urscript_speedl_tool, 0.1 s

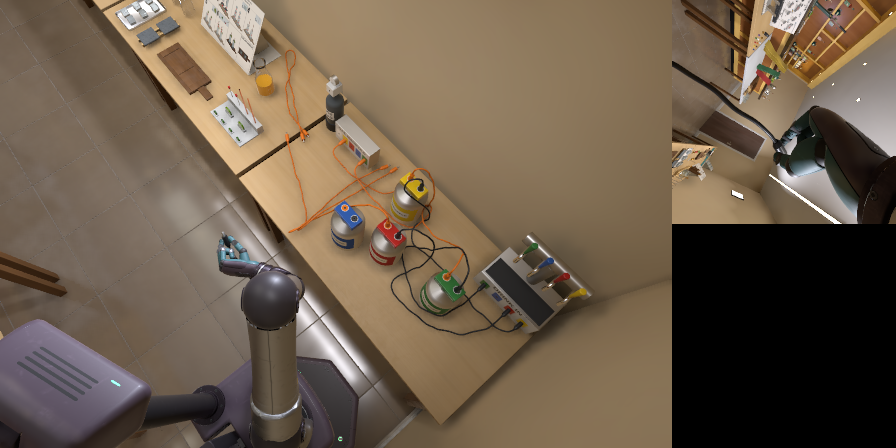R -317 1081 373, -40 9 91, -91 1 -41, 2, tips 15 35 124, 16 59 126, 7 45 63, -10 43 56, -22 42 51. Base. Camera 2332, -1 93 37, 100 1 0

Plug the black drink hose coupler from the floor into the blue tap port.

speedl(in_tool([-0.038, 0.003, -0.004, 0.00, 0.00, 0.00]), a=5)
rq_move(255)
set_thumb([0.000, 0.000, 0.000])
set_index([0.000, 0.000, 0.000])
set_middle([0.000, 0.000, 0.000])
set_ring([0.000, 0.000, 0.000])
set_little([0.000, 0.000, 0.000])
set_base([0.000, 0.000, 0.00])
